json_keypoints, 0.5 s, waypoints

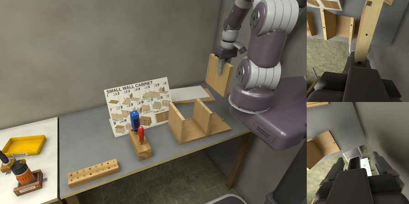R 380 -279 1124, -1 0 -100, -20 -98 0, 90. L 392 31 1225, 0 1 -100, -6 -100 -1, 22. Base. Camera -324 685 1659, 77 -29 -57, -36 -93 -2
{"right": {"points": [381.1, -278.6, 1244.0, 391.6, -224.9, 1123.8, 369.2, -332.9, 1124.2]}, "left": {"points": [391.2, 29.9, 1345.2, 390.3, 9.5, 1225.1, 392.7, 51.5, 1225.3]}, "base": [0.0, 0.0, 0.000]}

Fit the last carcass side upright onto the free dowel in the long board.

{"right": {"points": [380.9, -280.7, 1243.6, 391.4, -226.8, 1123.5, 369.0, -334.8, 1123.7]}, "left": {"points": [390.5, -36.8, 1173.6, 390.9, -46.3, 1053.5, 391.8, -26.2, 1053.6]}, "base": [0.0, -0.2, 0.000]}
